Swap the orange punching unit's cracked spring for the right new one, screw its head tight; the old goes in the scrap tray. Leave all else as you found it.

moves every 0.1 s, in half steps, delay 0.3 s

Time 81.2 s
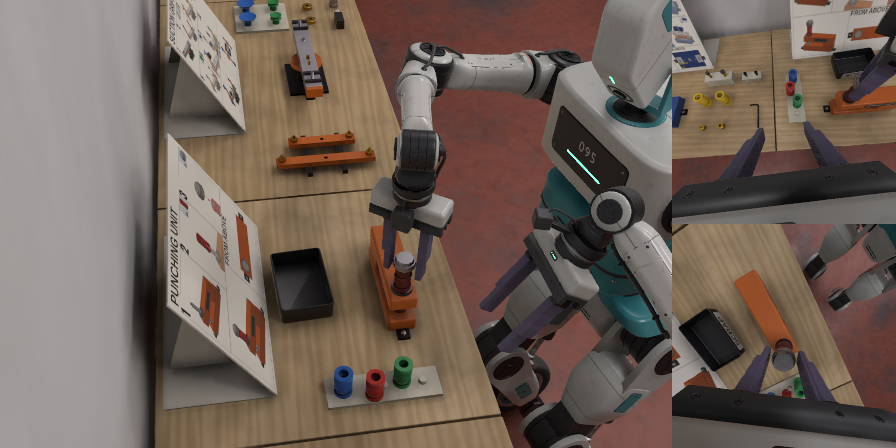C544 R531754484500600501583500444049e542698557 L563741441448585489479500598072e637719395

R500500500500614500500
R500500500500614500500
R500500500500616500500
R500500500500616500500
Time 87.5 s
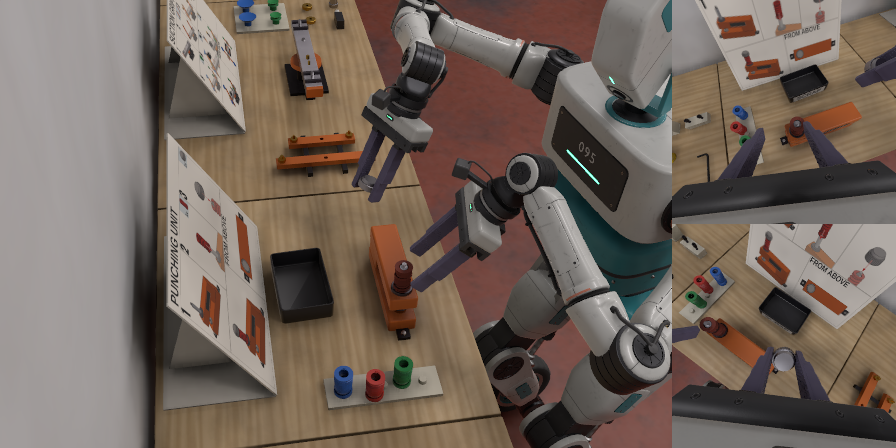C544 R514744525464591479441496581039e542702612 L534746478442581503506500600072e602722414

R491500522498506506500
R498498506500502503500
hold
hold
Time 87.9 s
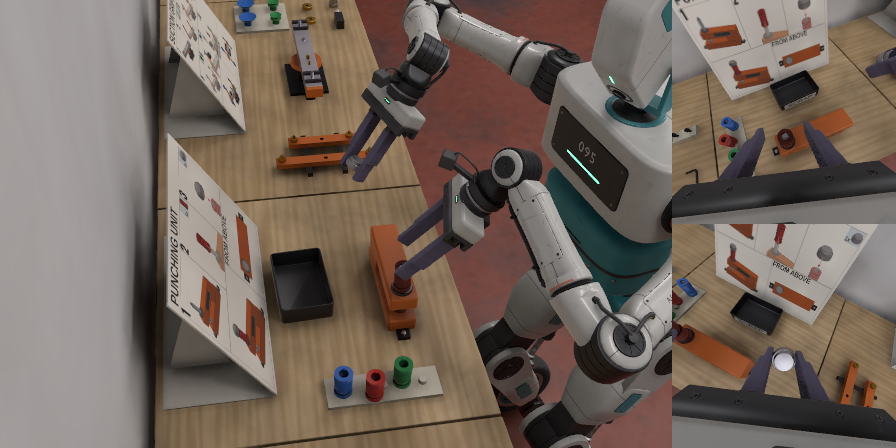C544 R508744539450584479452494588039e549705626 L530747484440580505510501599072e599723418

L496514502501500499489
L493528502501500499477
L493542502
L494548500500500500471
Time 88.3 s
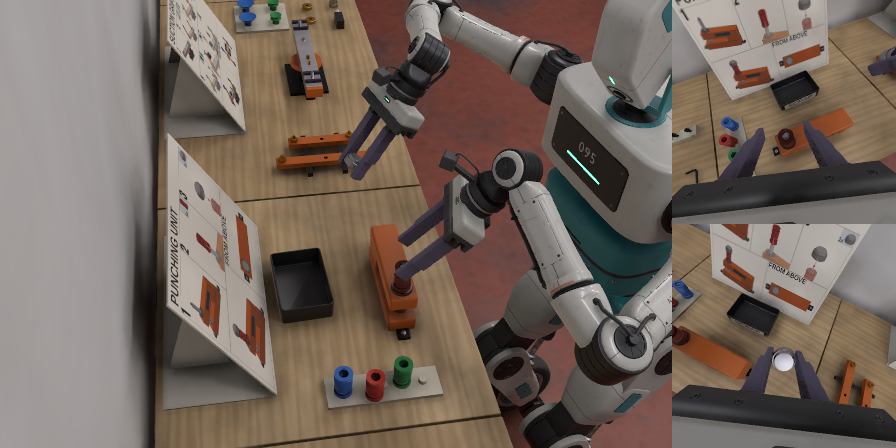C544 R508744540449584479453494588039e549705627 L530747484440580506510501599072e599723417

L497542500
L500530500
L500516500
hold
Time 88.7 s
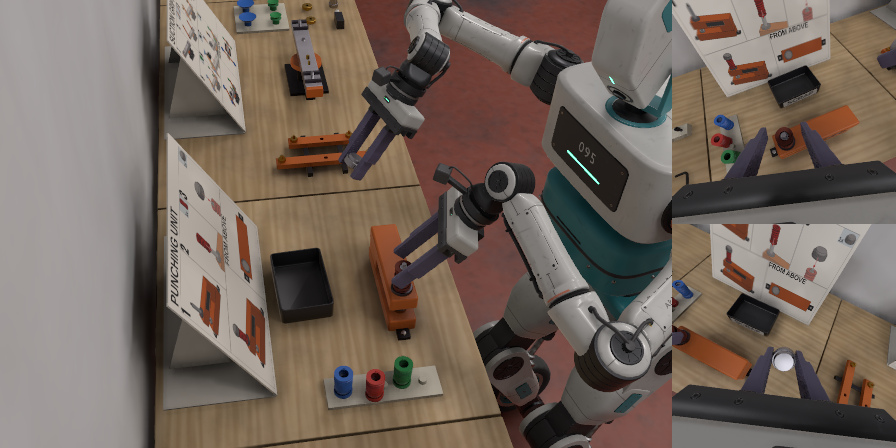C544 R508744540449584479453494588039e549705627 L528755484441580506510500599051e600727417

hold
L500498500500500500478
hold
hold
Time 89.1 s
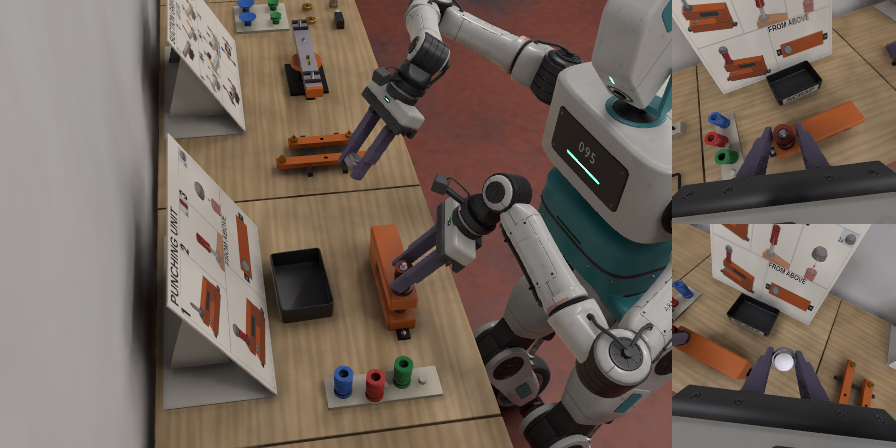C544 R508744540449584479453494588039e549705627 L528759484441580506510500599043e601730417

hold
hold
hold
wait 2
L500482500
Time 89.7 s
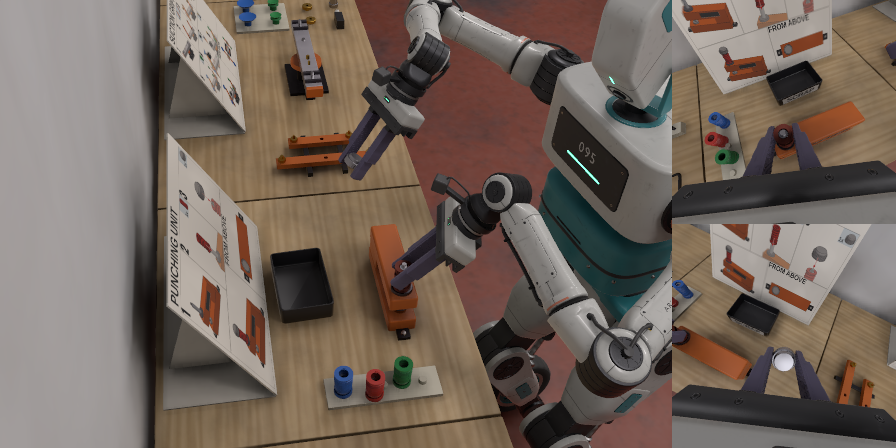C544 R508744540449584479453494588039e549705627 L528759484441580506510500599031e601730417

L500460500
L500440500
L500434500
L500442500
L500458500
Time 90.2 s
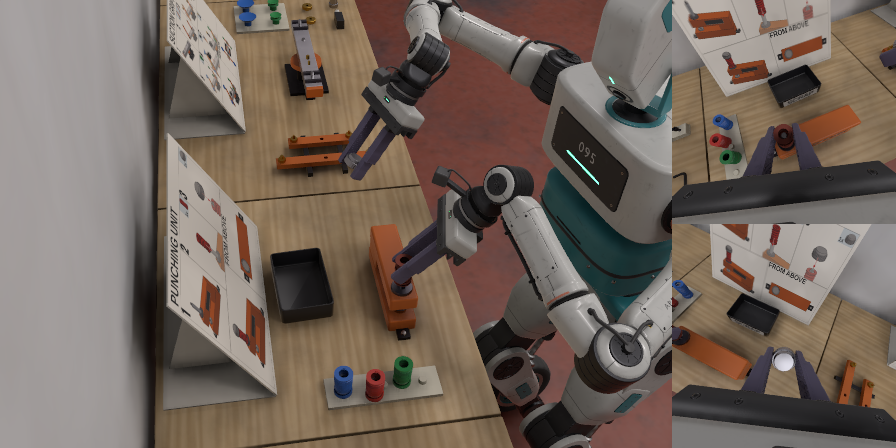C544 R508744540449584479453494588039e549705627 L528753484441580506510500599031e600728417

L500476500
hold
hold
hold
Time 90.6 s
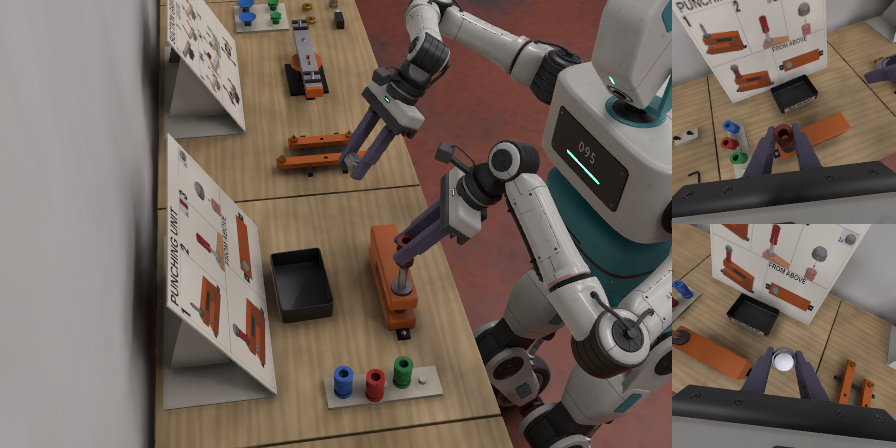C544 R508744540449584479453494588039e549705627 L528742484441580506510500599031e598721419

L499478501
L492460503
L471462512500502500500
L445480520
L426514526499504501500
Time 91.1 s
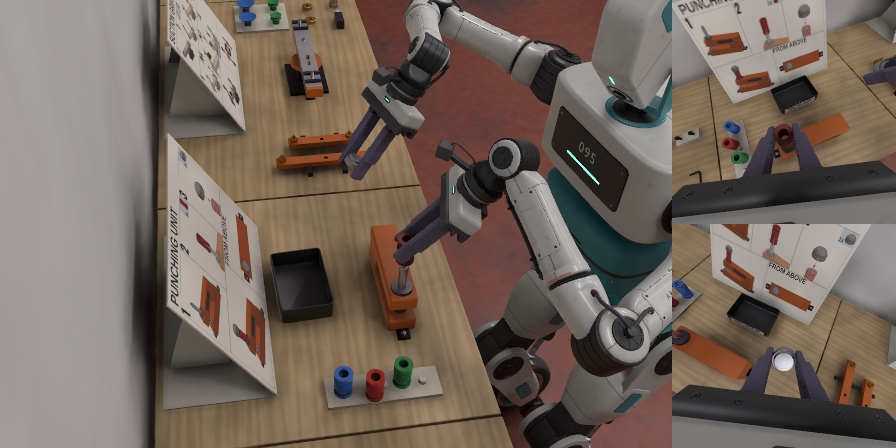C544 R508744540449584479453494588039e549705627 L528740484441580506510500599031e597719419

L422542527500504503500
L421558529
L421560529500504503500
L421562529
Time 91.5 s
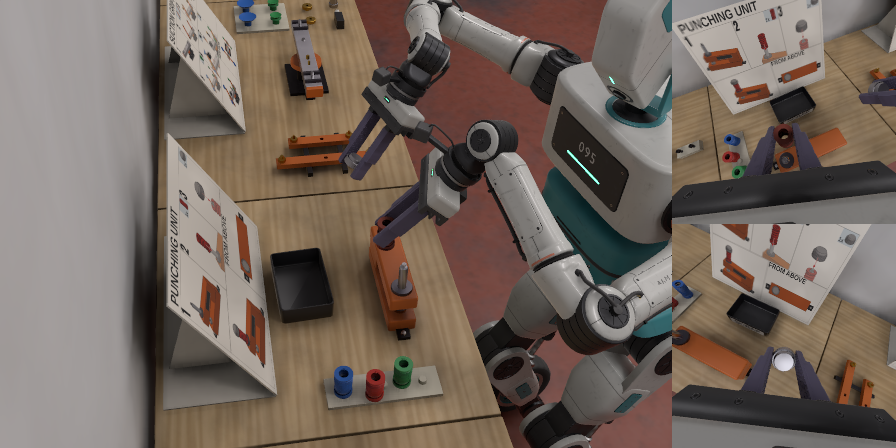C544 R508744540449584479453493588039e549705627 L517737488442581507512500599031e592716426

L422562527500504503500
L425562527
L429566526500502503500
L445576520501502501500
